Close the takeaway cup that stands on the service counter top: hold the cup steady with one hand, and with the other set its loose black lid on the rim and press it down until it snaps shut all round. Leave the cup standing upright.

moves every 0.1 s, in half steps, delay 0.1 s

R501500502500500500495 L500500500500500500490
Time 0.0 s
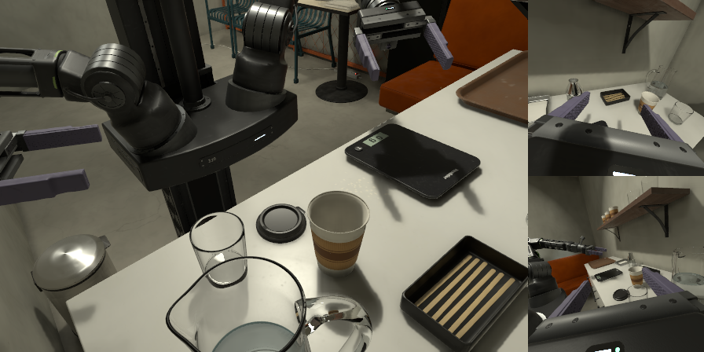C538 R440564349597507523523496403110e345552412 L558566398508532406400505493110e531525541

R511502503501504506500 L495502494500502500500
R528510506502510517500 L486506482498506501500
R547516512502514526500 L476512467498510501500
R565520518503518532500 L466518452498514501500
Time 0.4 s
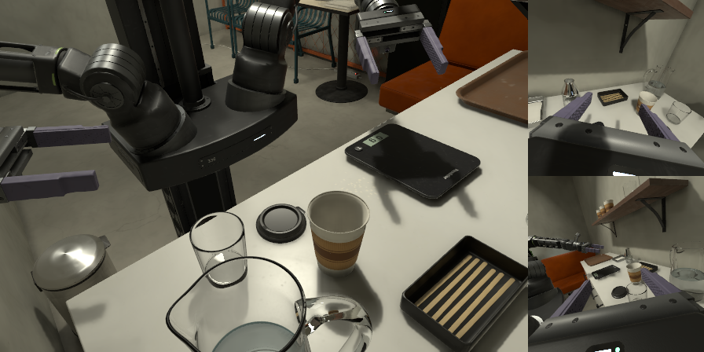C538 R445566350597518517517499401105e346545416 L554567393504531405400504498100e537526539

R574520521504520534500e527424531 L459520447497518504500
R574520522504518534500e532428524 L458518445497518504500
R573518523503518532500 L458516445498518501500
R573518523503520532500 L458516445498518501500
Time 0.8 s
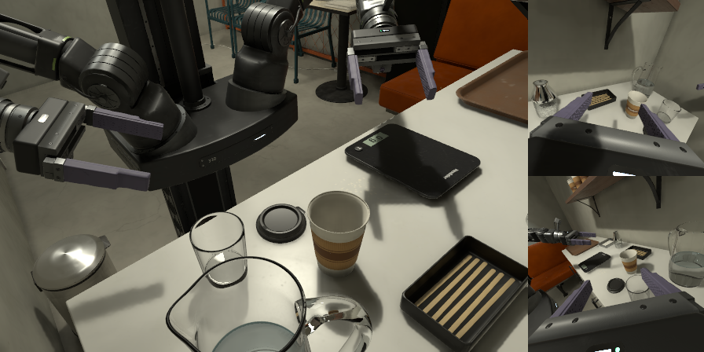C538 R462571355590542504502505400105e354527421 L545572381490529405401503511100e552531527

R571518524503520532500 L458516445497518504500
R571518524503518532500 L459516447497516504500
R570518522505518531500 L457516448498516501500
R568520523505518531500 L457518448498518501500
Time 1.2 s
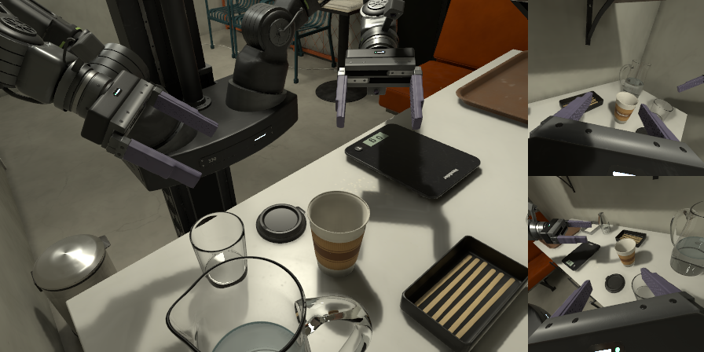C538 R478575360576564493486507401105e369510423 L536576368477527407403501525100e563537513

R568524523503518532500 L457520448496518502500
R566530524503518532500 L460522449496518502500
R558532522504518529500 L465522453498516501500
R546530515503516528500 L471520461498512501500
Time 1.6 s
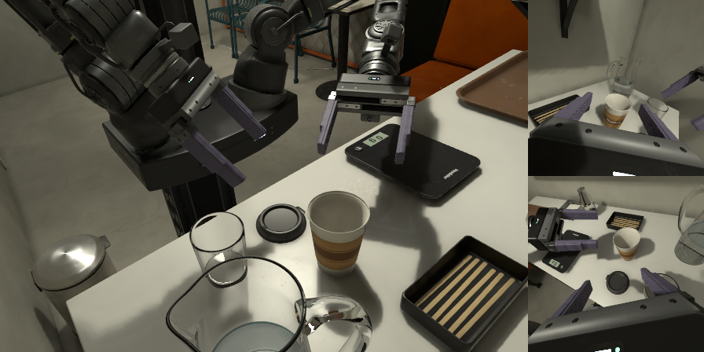C538 R493582364556582486470504405105e388499419 L527581356464525410407500538100e570545498

R530522510501512520500 L480514474498508501500
R514512506501508511500 L489508488
R505506504501506506500 L491504496500504500500
R504504503501504506500e525492505 L493502495
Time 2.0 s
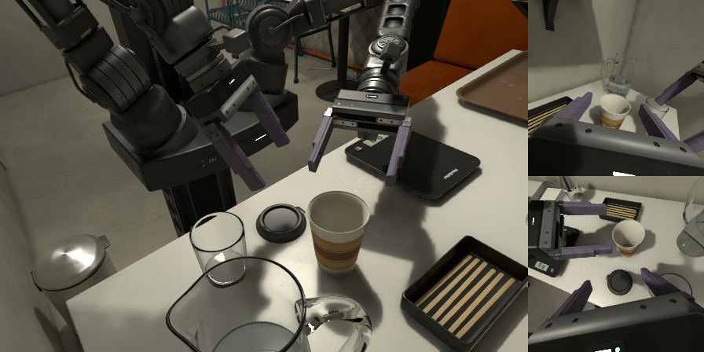C538 R497586365545588483463501407105e397497414 L524584352459524412409500542100e572548492

R505504502499504507500e534488514 L495502494500502500500
R504508503501502506500 L496502497
hold
R499500503500500500500
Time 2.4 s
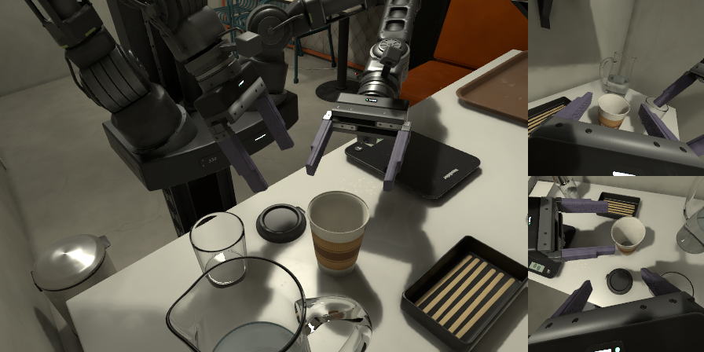C538 R498588366541590483462500407105e401495415 L523584351458524412410500543100e572549491

hold
hold
R498498501
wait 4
R496498502 L496498502
hold
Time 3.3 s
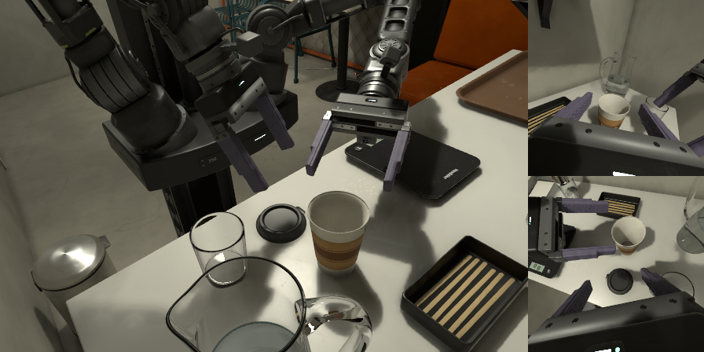C538 R498588366541589483462500408105e401495416 L523584351458524412410500543100e572549491

R496498502
hold
R498498501
R498502501 L498500501
R500518500 L496512497
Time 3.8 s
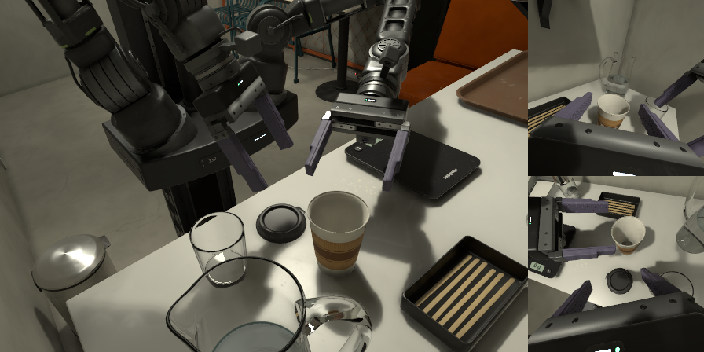C538 R498587366541589483462500408105e401495416 L523584351458524412410500543100e572549491

R502532499 L495524494
R503522501 L497518495
R501506502 L497504499
Le498496496
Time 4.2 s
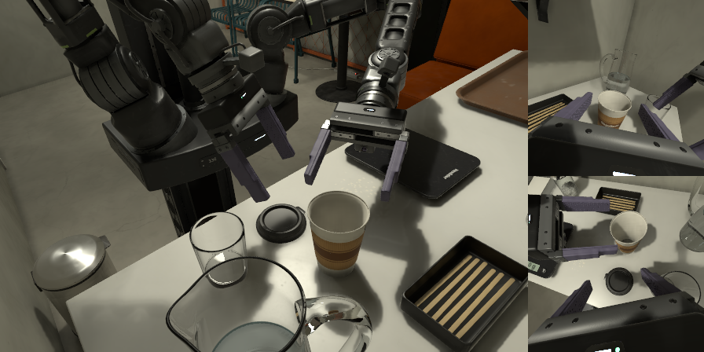C538 R499592365541590483462500408105e404495414 L523588350458524412410500543100e573552489

Le496488497
hold
Le496486497
hold
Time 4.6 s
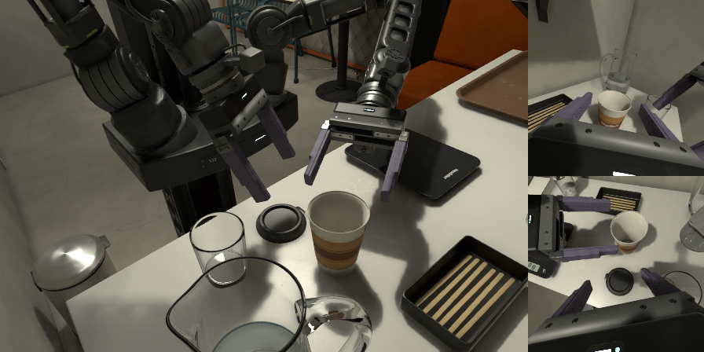C538 R499592366541589483462500408105e404495414 L522588350458524412410500543100e572549489

Le496484497
hold
Le493476495
R498504501 L497502499500500500497
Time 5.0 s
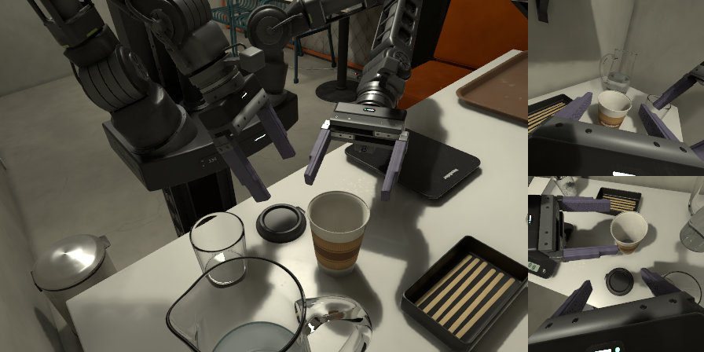C538 R499592366541589483462500408105e404495414 L523588350458524412410500543100e571546488

R498514501 L495510496
R500524500 L495518496
R502526499 L496518493
R500526500 L495518494
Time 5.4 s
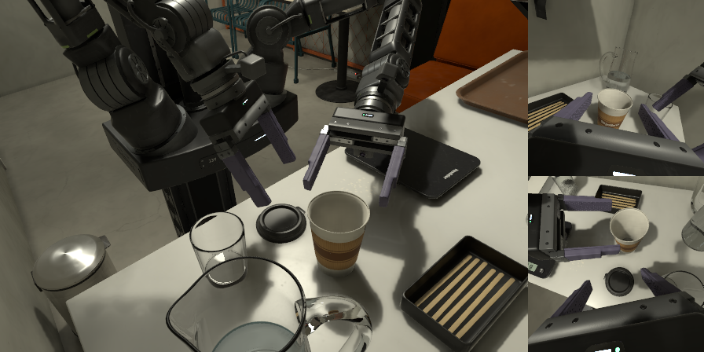C538 R499596365541590483462500408105e406495412 L522591349458524412410500543098e572550486

R500526500 L493518495500500500497
R502526499 L495520494
R502530499 L495524489500500500497
R500536500 L492530484
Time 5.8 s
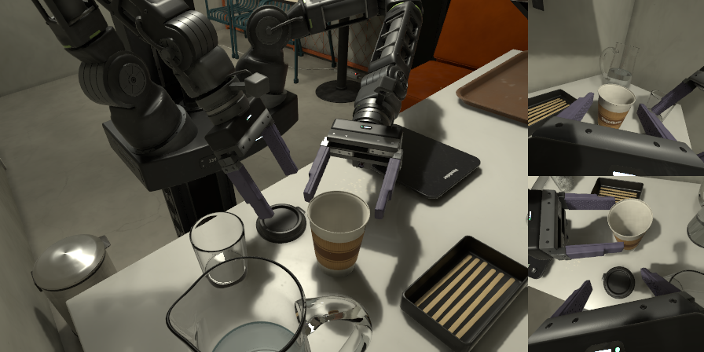C538 R500602365541589483462500408105e411494411 L521596347458524412410500543091e574557484

R500540500 L488534481
R502540499e548498502 L489534479
R500540500e543500496 L489530474e500566478
R498536501500498500497e536502491 L485524474500500500497e497580481
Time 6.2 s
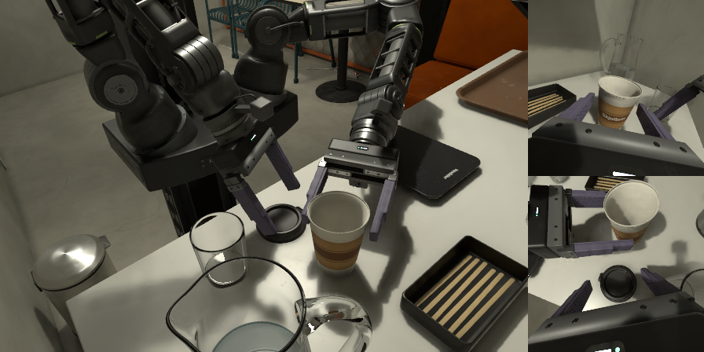C538 R500612365541590483462500408105e421494411 L519603342459524412410500543091e575569479

R498528501e525504487 L485516479e494574485
R498518501e515504490 L490508485499500498497e493552490
R498508501501500497496e506502495 L495502494e495526496
Re502500499 L499498498500500500497e499508498
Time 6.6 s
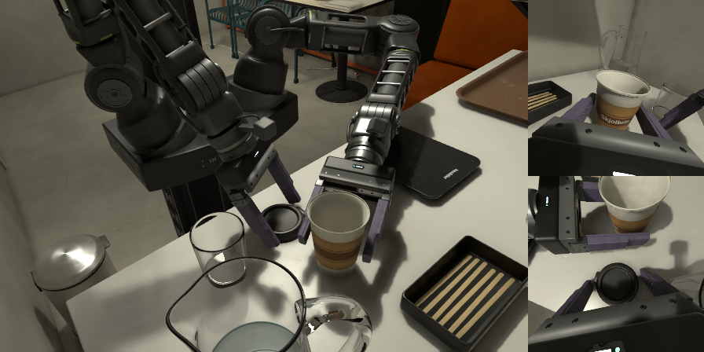C538 R500618364541590483462500407099e425495409 L517607338458524413410500543085e573581477

R496498502500500500500
R499498503500500500497 L498498501500500500497
hold
R498498501500500500497 L498498501500500500497
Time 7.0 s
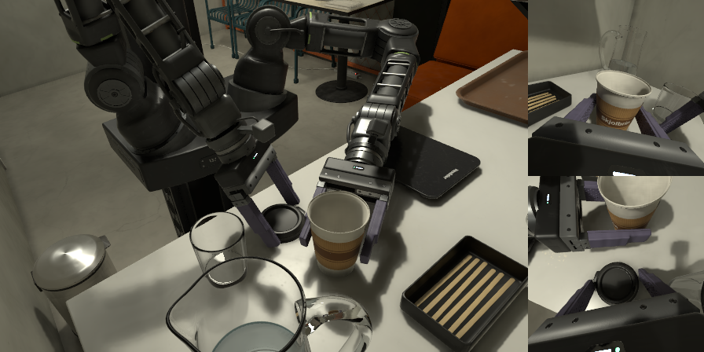C538 R500618365542589483462500407095e425495409 L517607338458524413410500543079e573581477

hold
R498498501500500500497 L499498503500500500497
hold
R498498501500500500497 L498500501500500500497
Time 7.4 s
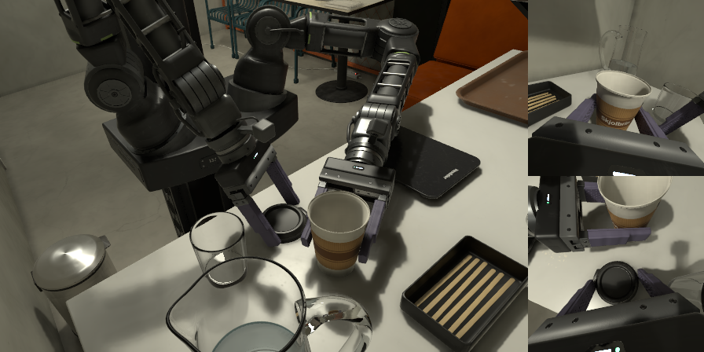C538 R500618365542589483463500407092e425495409 L517607338458524413410500543074e573581477

R498498501500500500497
R498498501500500500497 L496500502500500500497
R498498501500500500497 L496500502500500500497
L498500501500500500497
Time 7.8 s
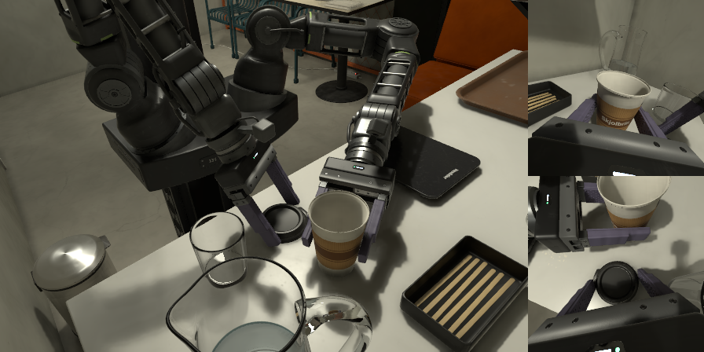C538 R500618365542589484463500407092e425494410 L517607338458524413410500543072e573581477

L498500501500500500497
L498500501500500500497
R498492501500502500500 L498500501500500500497
R496472500500504500500 L498500501500500500497
R492452497500506500500 L498500501500500500497
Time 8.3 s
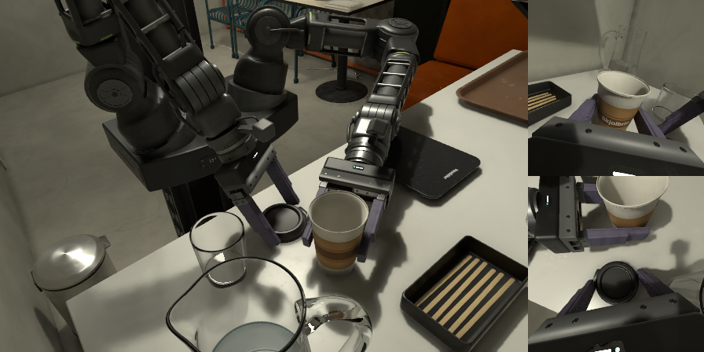C538 R500616365541590483462500408092e424494412 L517606338458524413410500543071e573581477

R488438495499510498500 L498500501500500500497
R487432493498512501500e473492552 L498500501500500500497
R493424486499512503500e496494567 L498500501500500500497
R501412475498514501500e518496574 L498500501500500500497
